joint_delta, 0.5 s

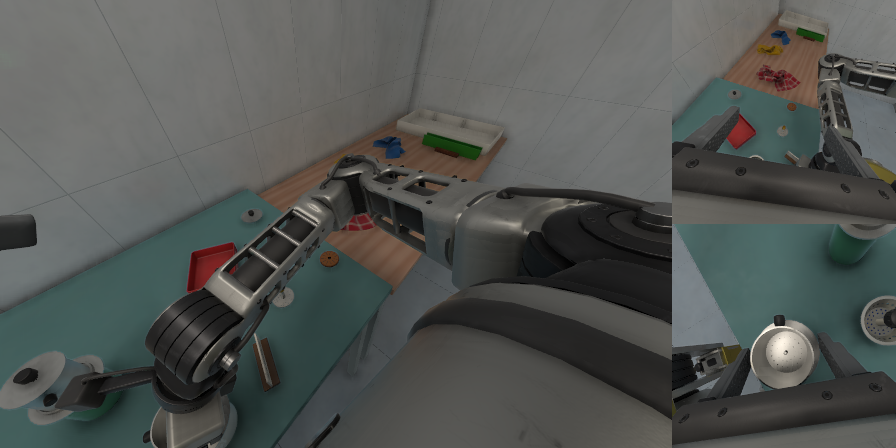R joints 72 15 -96 125 -123 69 31, 256 87 105, 6 43 -90, 99 -14 0, 84. L joints 66 45 -28 128 -82 78 4, 369 68 409, 28 -80 -54, -95 -31 -3, 110. Torso joints 483. Base. Camera 104 -52 509, 56 -45 -70, -63 -78 0

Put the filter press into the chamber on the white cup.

R565590567596594534512500 L543460390515344534655448 T501 B500500500
